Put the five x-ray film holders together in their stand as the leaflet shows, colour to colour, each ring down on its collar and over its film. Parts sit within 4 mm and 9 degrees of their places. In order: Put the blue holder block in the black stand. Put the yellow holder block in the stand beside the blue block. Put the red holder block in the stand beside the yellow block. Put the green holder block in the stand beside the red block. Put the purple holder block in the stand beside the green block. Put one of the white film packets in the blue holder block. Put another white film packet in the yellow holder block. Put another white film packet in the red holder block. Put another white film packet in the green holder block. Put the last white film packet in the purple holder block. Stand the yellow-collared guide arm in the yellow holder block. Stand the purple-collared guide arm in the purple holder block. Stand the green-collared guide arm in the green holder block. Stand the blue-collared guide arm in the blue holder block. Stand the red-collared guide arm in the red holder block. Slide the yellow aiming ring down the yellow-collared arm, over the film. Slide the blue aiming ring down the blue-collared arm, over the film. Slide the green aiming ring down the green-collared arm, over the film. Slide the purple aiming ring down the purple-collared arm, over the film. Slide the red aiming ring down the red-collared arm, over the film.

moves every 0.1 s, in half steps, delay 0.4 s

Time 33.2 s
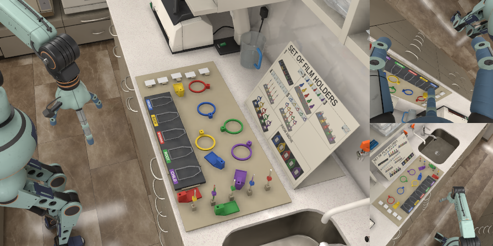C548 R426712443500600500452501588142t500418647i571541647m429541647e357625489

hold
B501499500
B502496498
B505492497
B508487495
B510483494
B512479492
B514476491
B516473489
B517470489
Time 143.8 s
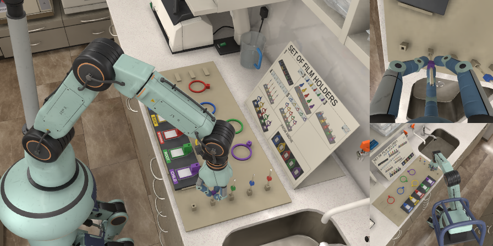C548 R524756409501600499600499504009t500486646i512507647m491505646e451653435

R513448529
R520470557
R514490588501500499500
R494502606t500506497i496493497m503497498
R459506597500498497500
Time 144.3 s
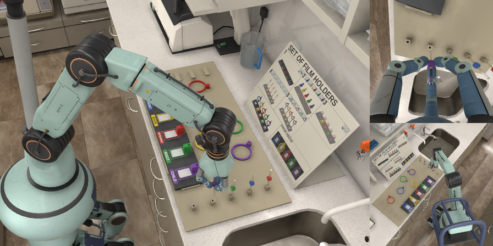C548 R524745409501600499600499503008t500486646i510507646m492505645e447650436

R430506578t500507496i495492495m504496497
R430508548501500499500t500508496i493492495
R447508525t500509495i492491494m505495496
R471506510m505496497
Ri493491495
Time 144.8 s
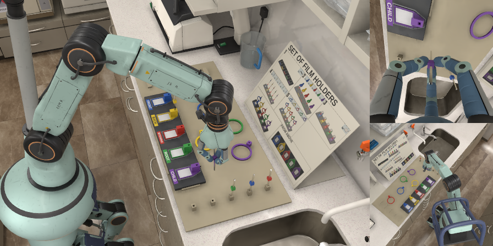C548 R525740430502600499600498504008t500486646i511507646m492505646e442647444

Rt500506498i496493497m501498500
hold
Rt500507497
R500504500501510501500
R501508499501520504500
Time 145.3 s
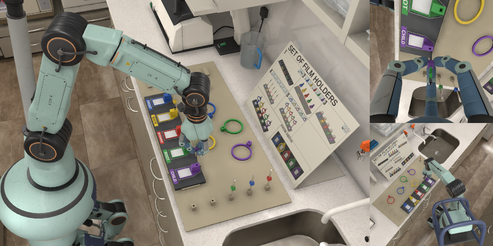C548 R512742439503600500600497504007t500486646i511506646m492504645e432643446

R501510499503520506500
R501510499501516504500t500508496i495492496
R500510500501510501500
R499512501t500509496i494492496
R500512500
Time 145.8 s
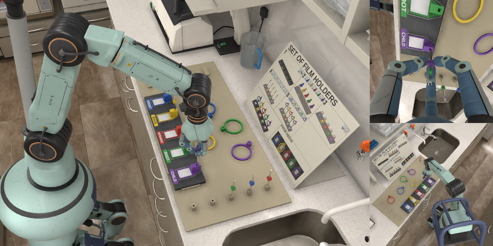C548 R512743439501600500600499497008t500486646i511506646m491504646e433643446

R501510501m502498498
R500500500i492490494m504497497
Rt501509496
Rm503499499
hold
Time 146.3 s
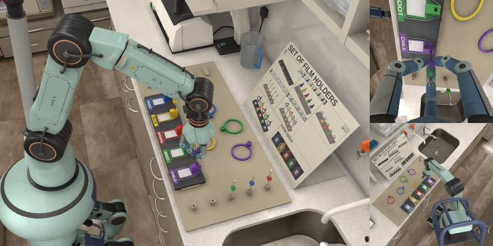C548 R512745439500600502599501489008t500486646i511506646m491504646e435644446

hold
hold
R500488500
R500480500497502500500
R501484499
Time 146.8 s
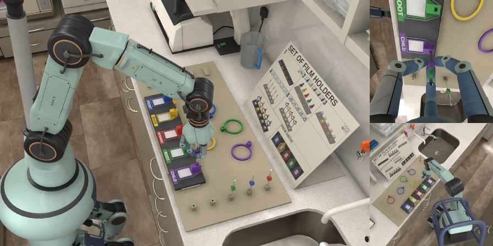C548 R512745439499600502599501489007t500486646i511506646m492503645e435644446

R501494499496502501500
Rt501509495m502500499
R500500500499500499500
hold
hold
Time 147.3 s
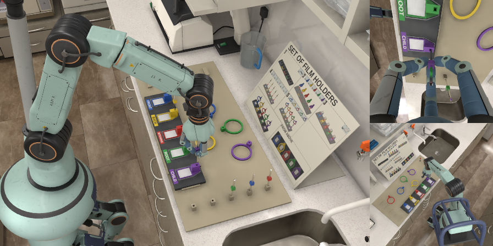C548 R512743439500600500599500488007t500486646i511506646m492503645e434644446

hold
R499504499504500502500
R497508497507502502500
R499510496508504500500
R500512497508502500500
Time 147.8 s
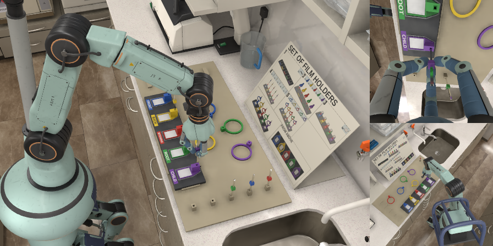C548 R512742439500600499599500488007t500487646i511506646m492504645e434644446

R500512500
R500512500
R500510500
R501510499
R501514499
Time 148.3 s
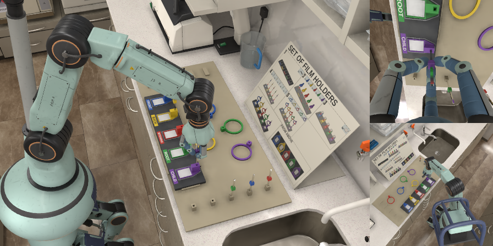C548 R512744438499600505599501486007t500487646i511506646m492504645e435644445

R500498500
Rt500504499i492498497m507496496
hold
hold
Rt500505498i493495496
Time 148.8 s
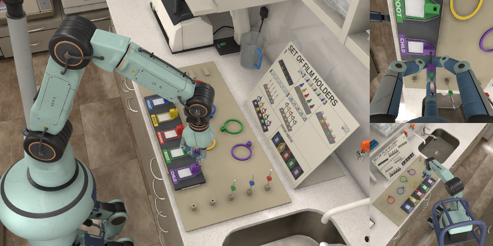C548 R512748438499600505599502486002t500490644i509503644m493504645e437645445

hold
R500502500500502500500i495493496
R500506497501504499500t500503499i498495498m501500500
R502508496503506497500
R500510497503506497500i498495498
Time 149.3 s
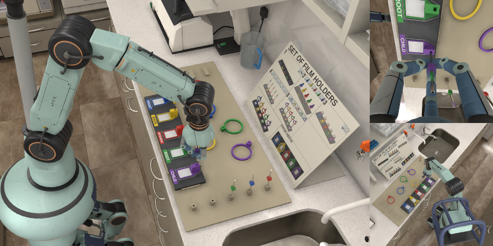C548 R512746438499600505599502486000t500490645i506505644m496502643e436644445

R501510499503506497500
R501512499
R500512500t500505498i497494497m502499499
R500512500i496493497
R500510500
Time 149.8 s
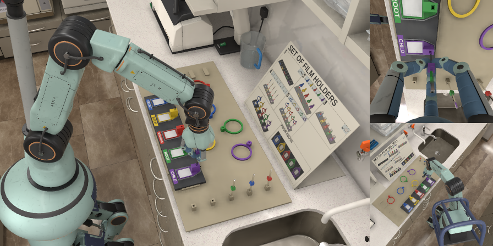C548 R512747438501600506599501483000t500490645i507505645m496502644e436644444

R500510500t500506497
R500512500i495493496m502499499
R500512500
R500510500i495492496
hold
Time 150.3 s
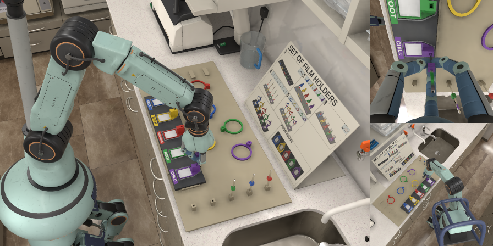C548 R512751438502600507598500481000t500490645i508504645m496502644e437645444

R500502500t500507496
Ri494491495m503498499
hold
Rt500505497i496494496m502499499
Rt500501499i499498499m500500499
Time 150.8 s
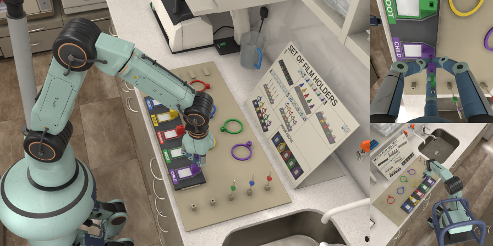C548 R512753438502600507598500481000t500490645i508504645m497502644e438646444

Rt500499500i501501500m498501500
Rt500497500i503502500m496502500
Rt500495500i505503500m493504501
Rt500490501i509505501m490506502
Rt500493501i507504501m490506502
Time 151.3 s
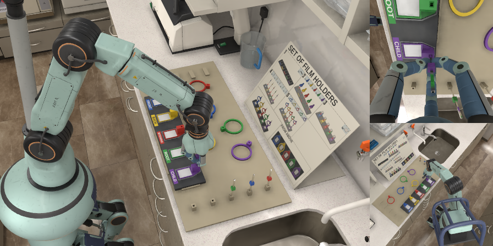C548 R512753438502600507598500481000t500490645i508504645m497502643e438646444

Rt500496501m492504502
R500496500t500498501i503502501m494503502
R501478501
R501452501
R500422500m499501500
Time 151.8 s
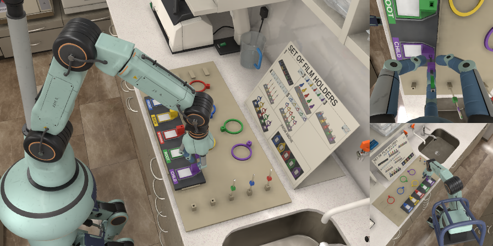C548 R512753438502600507598500481018t500481646i516509646m488507645e438646444

R500404497
R499414487
R503434470499496501500
R509468445499492501500
R521498423496488501500
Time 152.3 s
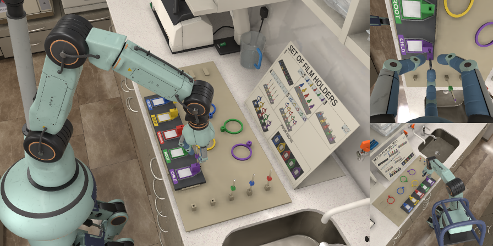C548 R512741438502600507598499481025t500479647i518510647m482510647e434644445

R543520414494484500500
R567530419493480501500
R591534443493480501500
R599540468493482501500
R580556489494488500500
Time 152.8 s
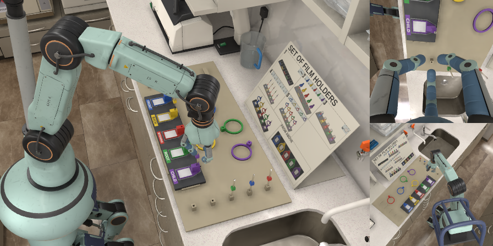C548 R514730427501600506599500486026t500479647i518510647m482510647e433643443

R552564501497494497500
R524558502497496497500
R507546502
R500526503
hold
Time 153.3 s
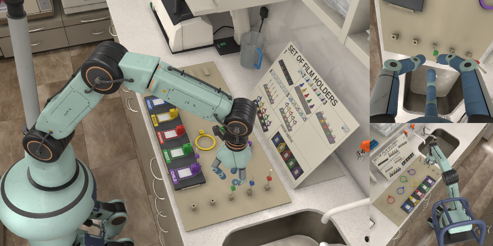C548 R537742413499600501600501502026t500479647i518510647m482510647e455656435

hold
hold
R501512499t500505500i495497500m504498500
R503524500501502499500
R503526500t500505500m504497500
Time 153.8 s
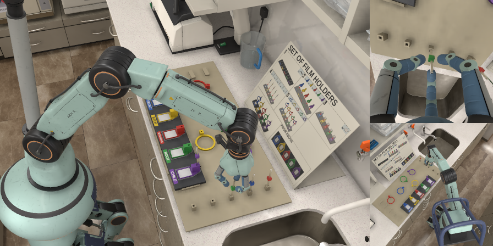C548 R539750414500600500600500504026t500479647i518510647m482510647e459660435

R501522499t500505500i495497500m505497500
R500514500t500505500i495497500m505497500
R500506500t500505500i495497500m505497500
R500502500t500502499i498499499m502499499
Rt500505497i494496496m506497496
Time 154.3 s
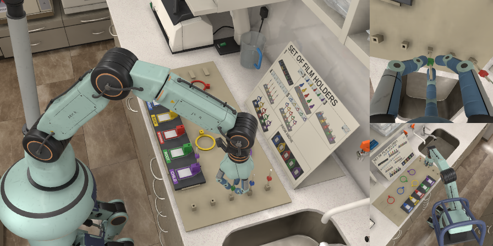C548 R539753414500600500600500503017t500484647i514508647m485509647e460661434

Rt500508495i489494493m510495493
Rt500509495i488493492m512494493
R500498500m511494494
R500478500t500508496i488494493
R500456500
R500438500
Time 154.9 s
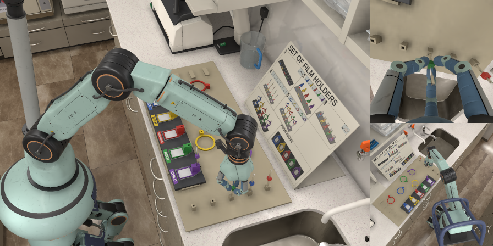C548 R539755414500600500600500503011t500487647i512507647m488507647e461661434

R501428504
R499442523
R495468548
R488486579
R478498602
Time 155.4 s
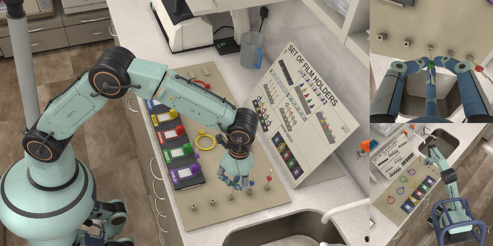C548 R539747414501600500600499503009t500488646i511507646m488506646e459659434

R460504610
R446504607500502497500
R431504596
R417504587
R408504571
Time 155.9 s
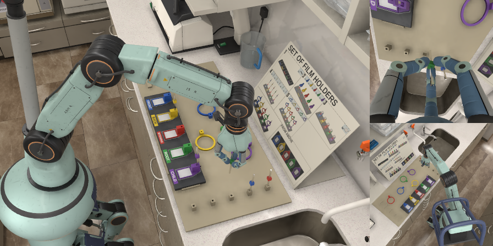C548 R537739426501600500600499503009t500488646i511507646m488506646e453654441

R409504554501500499500i489493494m511496495
R428506537
R450508522
R477506510
R494502503
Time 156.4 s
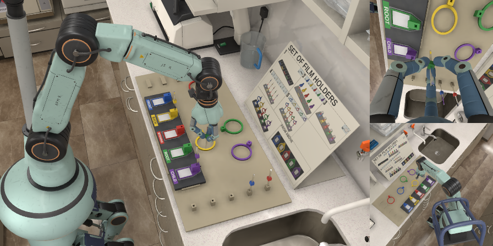C548 R517740454502600500600498502009t500488646i511507646m488506646e436645449

hold
R501500499501500501500
hold
R500500500
hold
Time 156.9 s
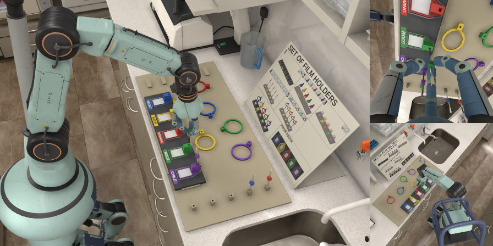C548 R506742460503600500600497502009t500488646i511506646m489507646e426641449

R499504501500498497500
R499508501499496496500
R497510500499494496500
R497510500499494496500
R497512500
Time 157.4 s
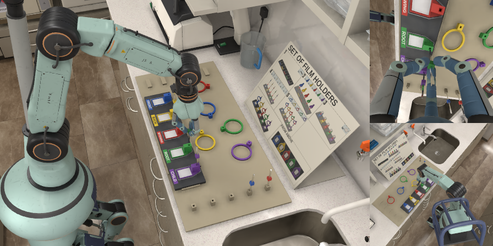C548 R505742460503600501600497502009t500488646i511506646m489507646e427641449

R500512500
R501510501
R500510500
R500512500
R500512500
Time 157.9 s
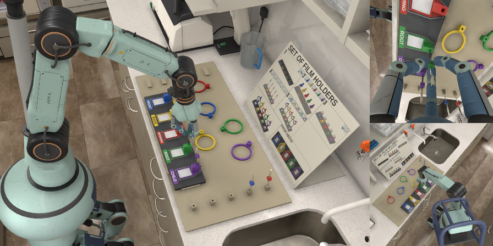C548 R505745460506600500600494506009t500488646i511506646m489507646e426641449

R500510500
R500510500
hold
hold
hold
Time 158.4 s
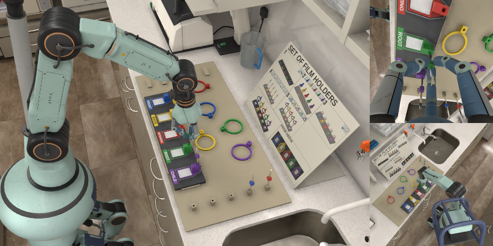C548 R505748460506600500600494506009t500488646i511506646m489507646e427641450

Rt500505498i491495496m509496496
Rt500502500i497498499m503499499
Rt500499500i501500500m499501500
Rt500497500i503502500m497502500
Rt500495499i504502499m496503499
Rt500493500i505503500m495503500
Rt500495500i504502500
Ri502501500
R500496500t500499500i501501500
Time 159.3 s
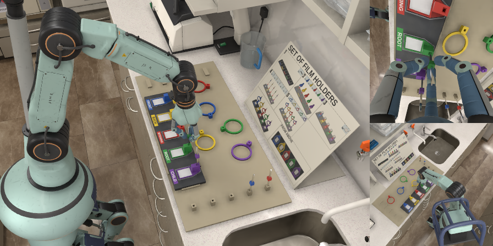C548 R505749460506600500600494506013t500486646i513507647m487507647e428642450

R500478500t500499500
R501454499
R501430499
R506416495
R525430480
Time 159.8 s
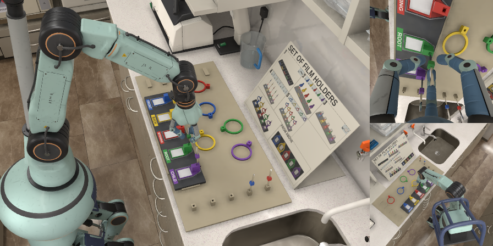C548 R505748460506600500600494506024t500480646i517510647m482510647e428642450

R547456459
R572484439500500503500
R589500426501502504500
R598510417500502503500
R597514416500502503500
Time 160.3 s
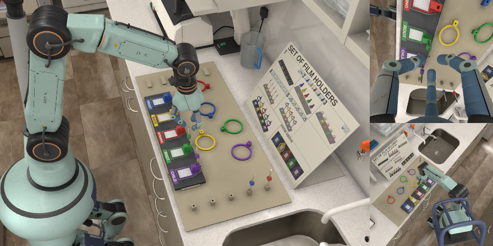C548 R507731458506600500600494506025t500479646i518510647m482510647e423640449

R595514417497502503500
R595516417497502503500
R592526420
R584538425499500501500
R559554448
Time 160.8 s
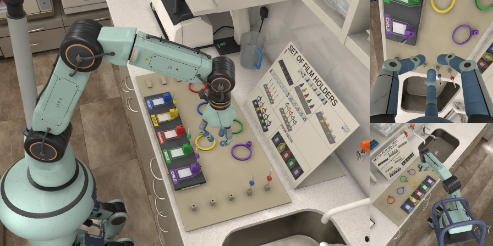C548 R530730439503600501600497505025t500479646i518510647m482510647e444649445

R531568474
R510564493
R501550499
R500528500
hold
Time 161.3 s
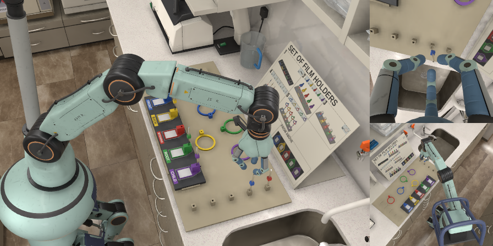C548 R552739419499600500600501504025t500479646i518510647m482510647e467668435

hold
hold
hold
R501514501501502501500t500504500i495497500m504497500
R503526500
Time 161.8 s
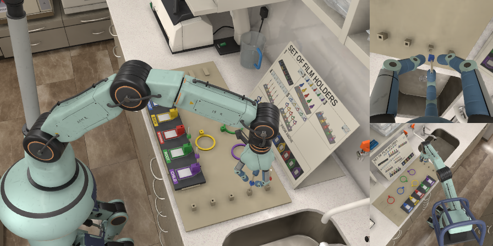C548 R553749418500600500600500504025t500479646i518510647m482510647e470670434

R501528499t500504500m504497500
R500524500t500504500i495497500m505498500
R500516500t500504500i495497500m505498500
Rt500504500i495497500m505498500
Rt500501500i498498499m502499499
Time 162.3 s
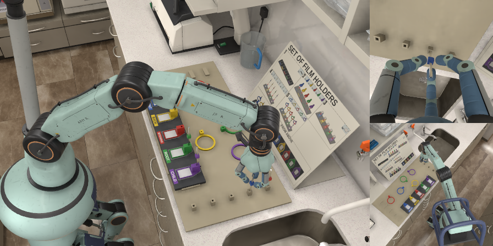C548 R554753418500600500600500503018t500482646i514508647m485508647e471672434

Rt500503498i494496496m505497497
Rt500507496i489494493m509494494
Rt500509495i488493492m511494493
R500496500t500508496i489494493
R500476500t500505498i493495496m507497497
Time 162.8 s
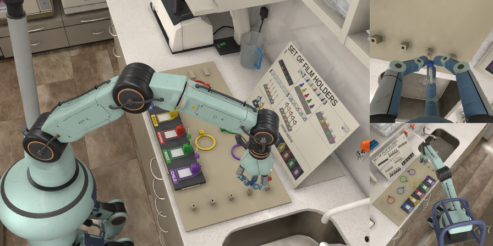C548 R554755418500600500600500503012t500485647i511507648m488507648e471672434

R499450501m506497497
R497422508i492495496
R495406521
R488428543
R480462567500500500500t500507497i490494495m508496496
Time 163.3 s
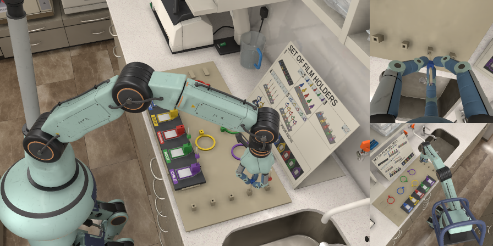C548 R554752418500600500600500503010t500486646i511506647m489506646e471672434

R470490591t500506497i491495495m507496496
R462500609i492495496m506497497
R454504619i492495495m507496496
R450506620t500507497i491494495m508496496
R445506617501500499500i489493494m509495495
